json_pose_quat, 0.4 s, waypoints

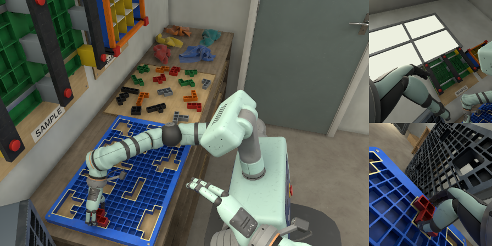R 580 141 56, 0 0 -100, 0 100 0, 45, tips 13 10 104, 18 68 105, 3 68 105. L 197 265 474, 65 -49 -58, -63 7 -77, 81, tips 13 10 103, 18 -89 104, 3 -90 105. Base. Camera 158 598 954, 20 -73 -65, -96 -27 2
{"right": {"position": [0.580, 0.141, 0.056], "rotation": [0.000, -0.002, 1.000, 0.000], "gripper": 0.045, "thumb": [0.013, 0.010, 0.104], "index": [0.018, 0.068, 0.105], "middle": [0.003, 0.068, 0.105]}, "left": {"position": [0.197, 0.265, 0.474], "rotation": [0.138, -0.522, 0.719, -0.437], "gripper": 0.081, "thumb": [0.013, 0.010, 0.103], "index": [0.018, -0.089, 0.104], "middle": [0.003, -0.090, 0.105]}, "base": [0.000, 0.000, 0.000]}

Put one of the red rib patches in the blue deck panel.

{"right": {"position": [0.580, 0.141, 0.046], "rotation": [-0.001, 0.003, 1.000, 0.001], "gripper": 0.031, "thumb": [0.013, 0.014, 0.104], "index": [0.018, 0.065, 0.105], "middle": [0.003, 0.066, 0.105]}}
